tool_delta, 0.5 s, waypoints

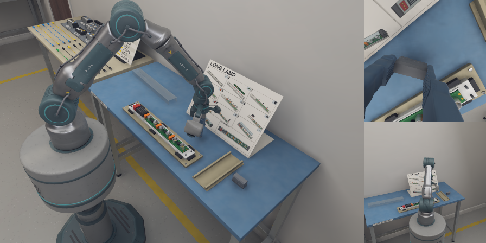R 86 803 887, -1 100 0, -22 0 -98, 55. Base. Camera 853, 1 64 77, 100 -1 0

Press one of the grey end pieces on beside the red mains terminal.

R319437469500500514490 B500500500
